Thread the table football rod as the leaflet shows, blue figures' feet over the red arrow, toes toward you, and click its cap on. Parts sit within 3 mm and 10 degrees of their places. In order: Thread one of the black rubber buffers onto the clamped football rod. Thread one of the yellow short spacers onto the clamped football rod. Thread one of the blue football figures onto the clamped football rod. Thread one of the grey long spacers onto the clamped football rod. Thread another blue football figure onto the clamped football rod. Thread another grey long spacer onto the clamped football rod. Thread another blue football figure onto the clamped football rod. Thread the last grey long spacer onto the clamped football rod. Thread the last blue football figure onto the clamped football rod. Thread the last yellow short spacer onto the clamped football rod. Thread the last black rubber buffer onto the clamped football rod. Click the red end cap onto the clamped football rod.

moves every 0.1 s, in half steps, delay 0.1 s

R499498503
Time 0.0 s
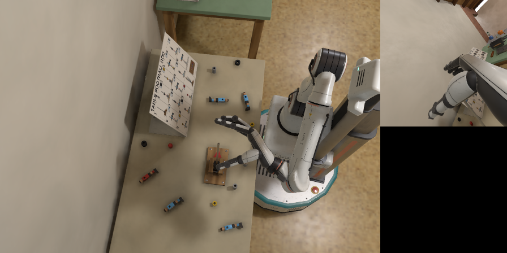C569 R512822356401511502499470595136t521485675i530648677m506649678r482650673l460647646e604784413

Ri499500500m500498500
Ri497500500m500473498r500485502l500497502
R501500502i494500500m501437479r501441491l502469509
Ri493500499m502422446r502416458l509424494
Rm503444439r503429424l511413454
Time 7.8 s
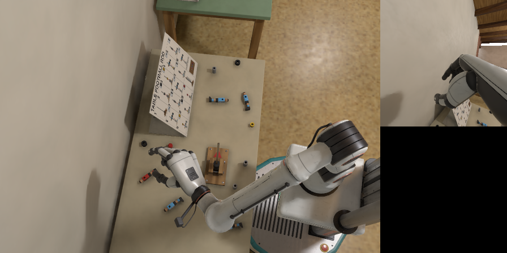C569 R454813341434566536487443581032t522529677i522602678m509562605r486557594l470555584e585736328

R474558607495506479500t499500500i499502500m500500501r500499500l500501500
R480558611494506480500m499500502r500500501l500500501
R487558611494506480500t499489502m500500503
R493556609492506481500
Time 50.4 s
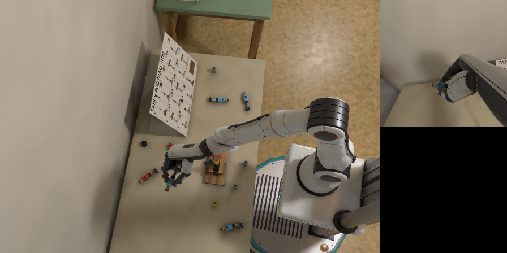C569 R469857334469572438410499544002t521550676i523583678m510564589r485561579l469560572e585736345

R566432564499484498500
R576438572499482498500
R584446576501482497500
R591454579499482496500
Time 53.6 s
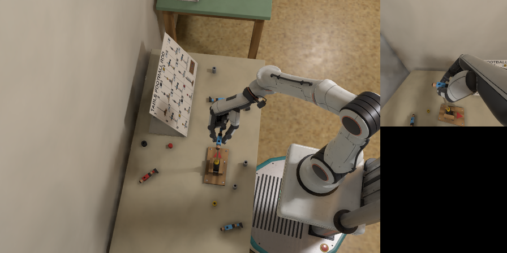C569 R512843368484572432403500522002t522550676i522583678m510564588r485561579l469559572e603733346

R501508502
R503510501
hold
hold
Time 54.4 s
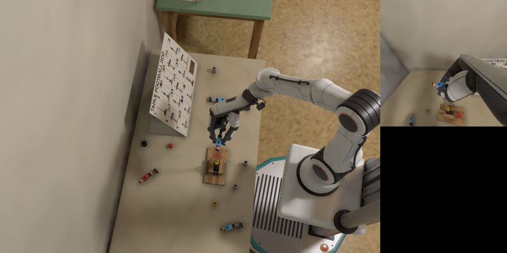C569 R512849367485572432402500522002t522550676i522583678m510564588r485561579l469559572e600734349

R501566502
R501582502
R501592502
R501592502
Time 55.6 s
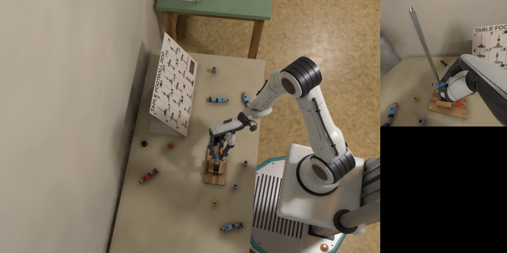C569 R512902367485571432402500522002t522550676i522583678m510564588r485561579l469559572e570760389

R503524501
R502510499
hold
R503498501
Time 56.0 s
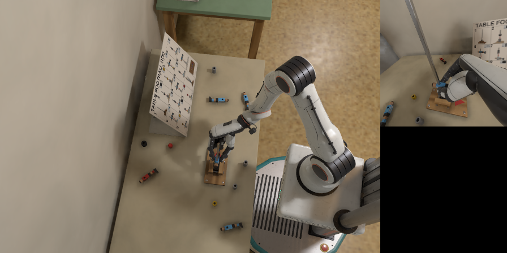C569 R512906367485572432402500522002t522550676i522583678m510564588r485561579l469559572e568762391

hold
Rt501512497i502487496
R501498502t500504499i501496499
Rt500499500i500501500
R502498503t500499500i500501500
Rt500498500i499502500
Rt500498500i499502500
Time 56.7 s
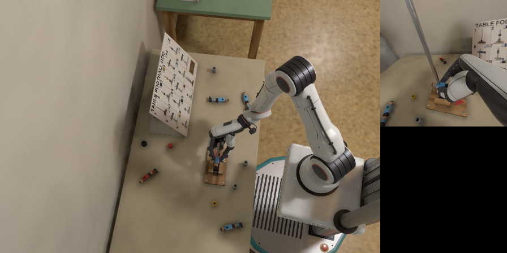C569 R513906368485572432402500522005t522548676i523586678m510564588r485561579l469559572e569762391

R502496503t500494500i499506500m500499502r500499502l500499502
R503488508t499491500i499509500m500500503
R504478512m499500508r500497509l501497507
R508472529m500496509r500498506l501498504
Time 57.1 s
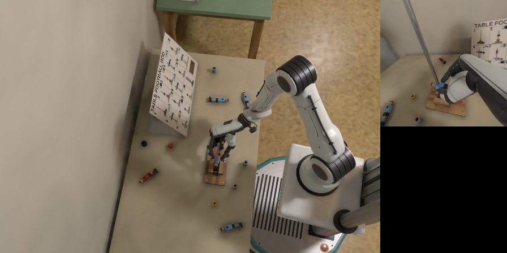C569 R513904369484572432403500522016t522541676i521593678m510563591r486560581l468559574e571761391

R517468549500502500500m499499510r501497506l501498508
R536464563500506500500m500500507r500498505l501499506
R557466568502508499500m499502505l501499506
R577492559503506498500m500500503r500500503
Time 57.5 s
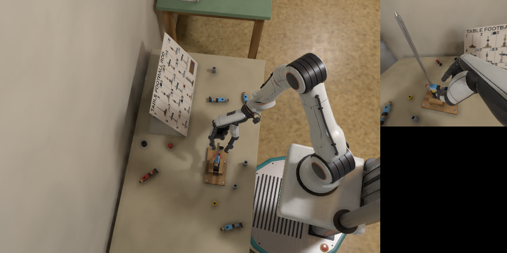C569 R519897380482572433403500526019t521538676i521596679m509562602r486556590l469556583e581756391

R591524544505504497500m500500503r500501502
R591554522505502497500r500501502
R583574504505500497500
R567580488505498497500
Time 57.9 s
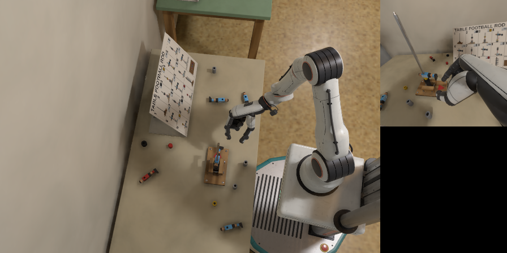C569 R537904388480574436404499530019t521538676i521596679m509561605r486557593l470555585e591761401

R554578480r500500501
R540568477503498498500
R529558478
R516542481
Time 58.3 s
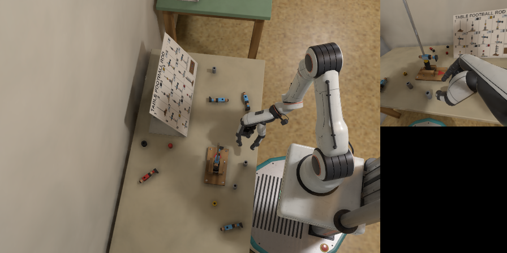C569 R548920385480576438404499529019t521538676i521596679m509561605r486557594l470555585e596774412

R509530484
R503516491503500498500
R501504494
hold
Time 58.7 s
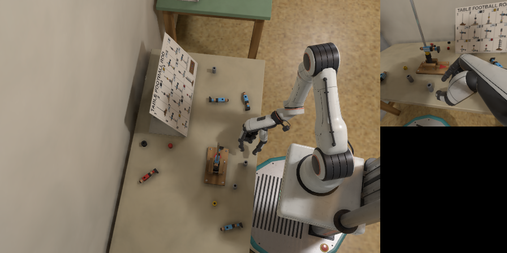C569 R550926382481576438404500529019t521538676i521596679m509561605r486557594l470555585e595777414

hold
R497504485
R491510470
R488516457
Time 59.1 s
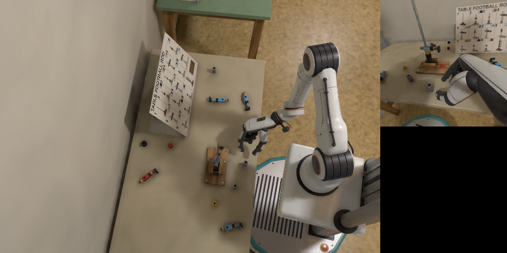C569 R549926380481577438404500529019t521538676i521596679m509561605r486557594l470555585e594778414

R487520453
R490526461500500500500
R493528473
R496522483
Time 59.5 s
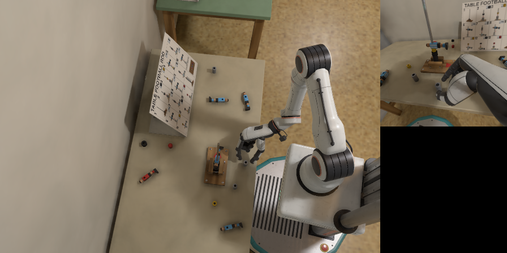C569 R546931371482577438404500528019t521538676i521596679m509561605r486557594l470555585e589784416

R499516491
R501508497
hold
hold
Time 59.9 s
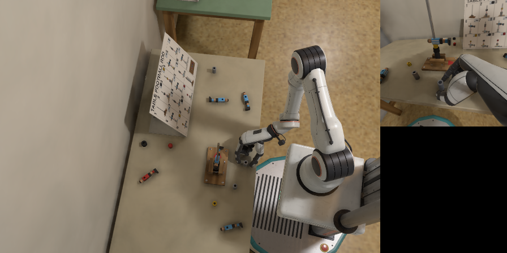C569 R546934370482577438404500529019t521538676i521596679m509561605r486557594l470555585e588787417

R499500498t500502500i500495499
R497500499t500504500i500493499
Rt500504500i500494500
Rt500504500i500496500
Rt500504500i501496500
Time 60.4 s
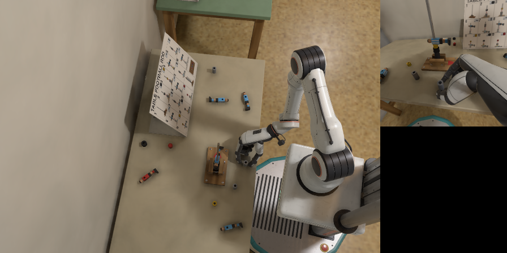C569 R546934370482577438404500529013t521542676i522590678m509561605r486557594l470555585e587787417

Ri501494500
Rt500504500
Rt500504500i500495500
Rt500504500i500495500
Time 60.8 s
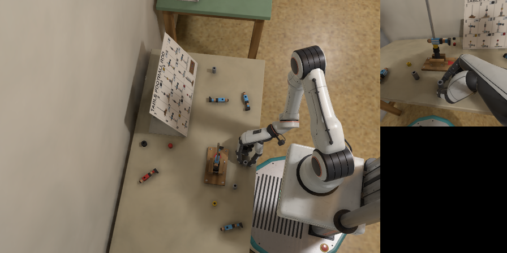C569 R546934370482577438404500529006t522546677i523585678m509562605r486557594l470555585e587787417

Rt500504499i501494498m500500499r500500499l501500499
R499496498t501511497i502488496m500500496r500500496l501501496
R499484498t501517494i503483493m500499495
R499466498m500500495r500500496l501501496
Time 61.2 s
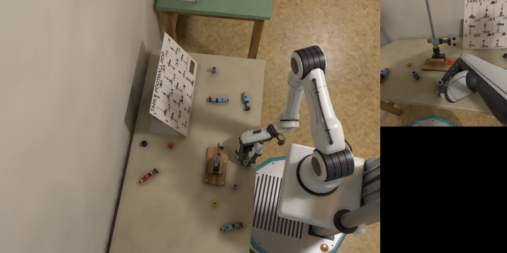C569 R546934370482577438404500529004t521547677i523582678m509562603r486557591l470556582e587785416

R494444502t502518494i503483494m500500495r500500496l501501496
R486426505t502518495m500500496r500500496
R480406514m500500496r500501496l500501497
R478392525m500500496r500501496l500501497
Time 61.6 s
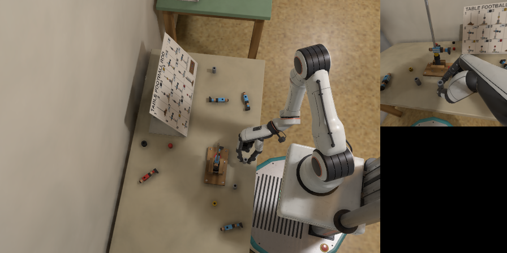C569 R544921371482577439404500529003t521547676i523582678m509562597r486557586l470557578e588769406

R480382531498500501500
R484382533498502501500m500500496r499501496l500501497
R484382530
R482380527497502499500m500501496r499501497l500501498
